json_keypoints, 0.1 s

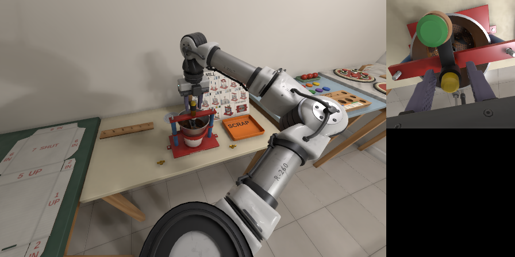R 702 26 240, 0 1 -100, 36 -93 0, 45. Camera 251 4 568, 70 4 -71, 5 -100 0
{"arm": {"points": [701.8, 25.4, 359.8, 690.7, 56.5, 239.9, 714.0, -4.0, 239.6]}}

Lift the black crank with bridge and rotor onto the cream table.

{"arm": {"points": [701.9, 25.3, 359.8, 698.0, 37.7, 239.9, 706.9, 14.5, 239.7]}}
